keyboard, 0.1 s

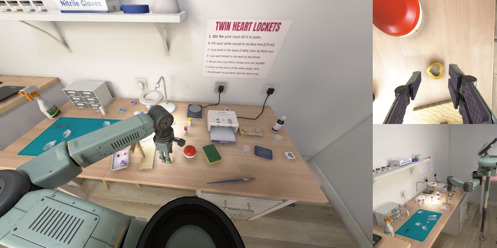R -87 532 317, 1 100 0, -25 0 -97, 46. Base. Head 4 45. Camera 581, 0 71 71, 100 0 0

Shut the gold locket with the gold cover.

-
